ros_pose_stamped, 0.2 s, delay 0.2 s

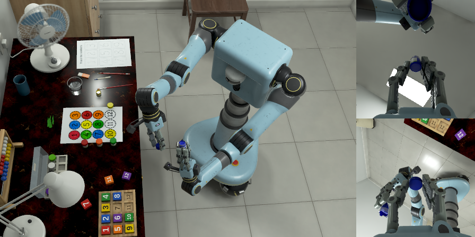R 676 -6 349, 10 40 -91, -29 -86 -41, 32. L 638 80 385, -7 -33 94, 92 33 18, 25. Camera 1324 486 1753, -47 -31 -83, -63 77 7
right_pose: {position: {x: 0.6765, y: -0.0062, z: 0.3486}, orientation: {x: -0.965, y: 0.154, z: -0.021, w: 0.211}}
right_gripper: {position: 0.0316}
left_pose: {position: {x: 0.6378, y: 0.0805, z: 0.3852}, orientation: {x: 0.159, y: 0.068, z: -0.555, w: 0.814}}
left_gripper: {position: 0.0248}

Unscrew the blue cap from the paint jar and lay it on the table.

right_pose: {position: {x: 0.6952, y: -0.0537, z: 0.2786}, orientation: {x: -0.941, y: 0.293, z: 0.000, w: 0.168}}
right_gripper: {position: 0.0012}
left_pose: {position: {x: 0.6381, y: 0.0808, z: 0.3850}, orientation: {x: 0.100, y: 0.027, z: -0.454, w: 0.885}}
left_gripper: {position: 0.0000}
